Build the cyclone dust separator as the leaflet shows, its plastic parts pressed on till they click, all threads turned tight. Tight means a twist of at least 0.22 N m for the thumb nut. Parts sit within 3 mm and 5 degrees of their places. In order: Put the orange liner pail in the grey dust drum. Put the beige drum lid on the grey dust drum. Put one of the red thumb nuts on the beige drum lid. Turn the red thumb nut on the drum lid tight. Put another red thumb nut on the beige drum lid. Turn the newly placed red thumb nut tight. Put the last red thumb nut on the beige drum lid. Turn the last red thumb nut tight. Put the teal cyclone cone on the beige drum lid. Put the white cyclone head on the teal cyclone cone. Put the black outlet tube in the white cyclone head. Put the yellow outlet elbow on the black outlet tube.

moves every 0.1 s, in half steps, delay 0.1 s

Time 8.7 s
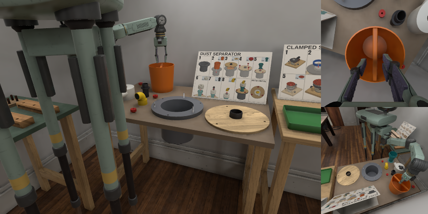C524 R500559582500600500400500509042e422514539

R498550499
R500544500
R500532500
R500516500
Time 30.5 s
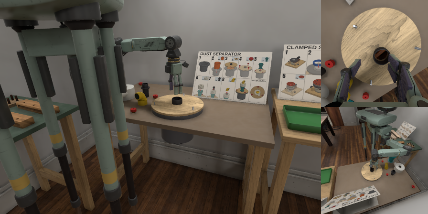C524 R513584506501600500543499410069e430528542

R450506597500476500500
R451504594500476500500e425514504
R453504594500478500495
R453504594502478501500
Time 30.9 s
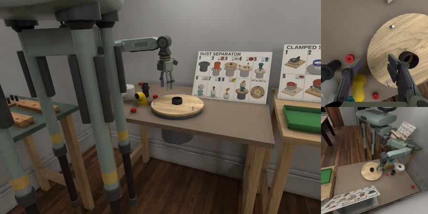C524 R502585527501600499558499419066e413531543

R451504596501476503496
R451504596501476503500
R451504596500476500500
R451504594500478500500
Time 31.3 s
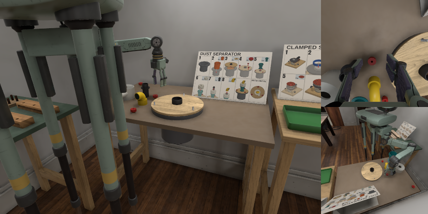C524 R492586548501600499572499431062e401532542

R451504594502478501496
R451504594502476501500
R451502594502476501497
R451504596502476501500e490510499
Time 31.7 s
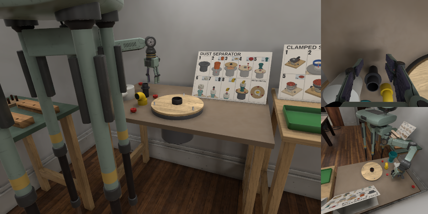C524 R481586569501600499583499445056e395532540

R451504594502478501500
R453504594502478501497
R453502594502476501495
R453502594502476501500
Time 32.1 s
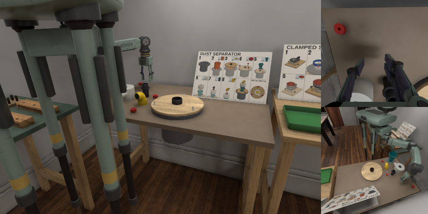C524 R470587590500600499592499460051e395534540

R453502596502476501500
R453504594502478501500
R455506589502480501497
R466516569502484501500
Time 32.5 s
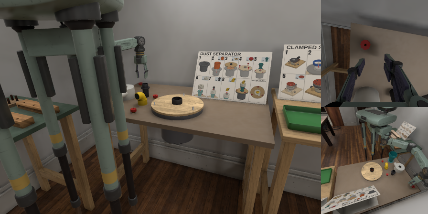C524 R459588610500600498597499477048e401534542

R479530546504488501500
R493534523
R499530508
R502516501
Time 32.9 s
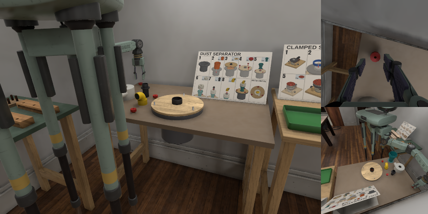C524 R456595617500600499598500482048e404537543

R501506498500500500500
hold
hold
R504508501500490500500
R506518502502482501500
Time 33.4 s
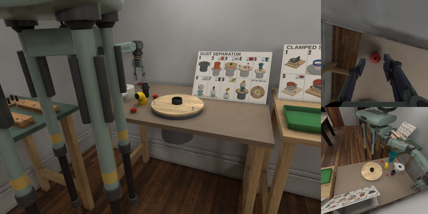C524 R456596616500600499599500483048e404538543

R506532500502484501500
R503538499500492500500
R500532500501496498500
R500522500
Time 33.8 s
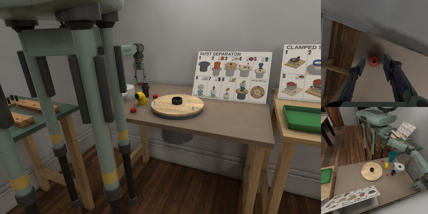C524 R457603616500600500600500493048e404542543

R500512500500500500500
hold
hold
R500498500500500500460
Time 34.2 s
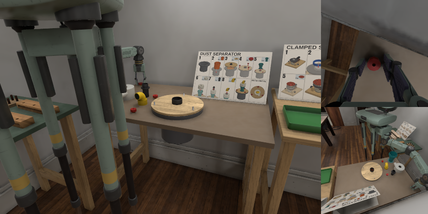C524 R457605616500600500600500493048e404542543

R500498500500500500460
R500500500500500500460
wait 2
R500500500500500500460
R500500500500500500461
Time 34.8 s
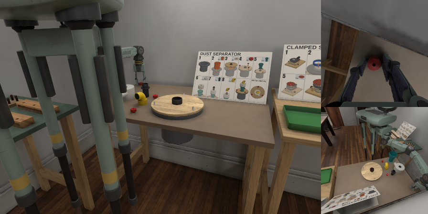C524 R457605616500600500600500493035e404542543

hold
hold
hold
hold
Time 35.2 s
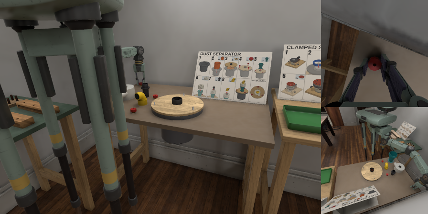C524 R457605616500600500600500493031e404542543

hold
R500480500500498500500
R504462495500496500500
R518452476500488500500
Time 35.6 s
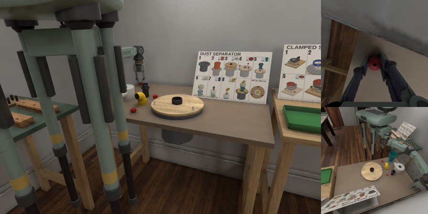C524 R457602616500600500600500494031e404540543

R536456453500480500500
R555468433500476500500
R567480416498476499500
R570488413498476499500
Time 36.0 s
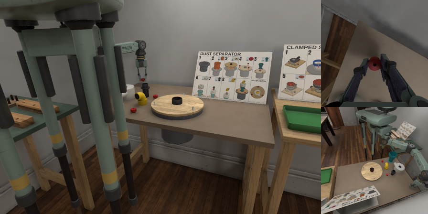C524 R467594605500600501600500509031e401536542

R570488413498474499500
R570488411498474499500e512494502
R570488411498476499500e522500505
R573488410498476499500e528496505
